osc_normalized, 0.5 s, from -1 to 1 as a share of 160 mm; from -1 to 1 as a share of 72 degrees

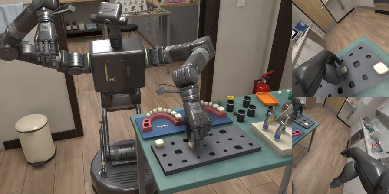R 378 -257 286, 0 0 -100, 100 0 0, 96, tips 15 -12 123, 21 106 124, 4 106 125, -13 107 122, -28 104 102. L 707 215 57, 0 0 -100, -99 -15 0, 21, tips 15 -22 125, 15 -72 125, 6 -44 74, -10 -40 66, -21 -39 59. Base. Camera 1396 -35 617, -87 12 -47, 15 99 -4

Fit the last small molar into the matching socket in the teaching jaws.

[0.000, 0.000, 0.000, 0.000, 0.000, 0.000, -1.00, 0.000, 0.000, 0.000, 0.000, 0.000, 0.000, 0.000, 0.000, 0.000, 0.000, 0.000, 0.000, 0.000, 0.000, 0.000, 0.003, 0.002, -0.073, 0.000, 0.000, 0.000, 0.85, 0.001, -0.044, 0.000, 0.002, 0.040, 0.001, 0.000, 0.000, 0.000, 0.000, 0.000, 0.000, 0.000, 0.000, 0.000, 0.000, 0.000, 0.000]
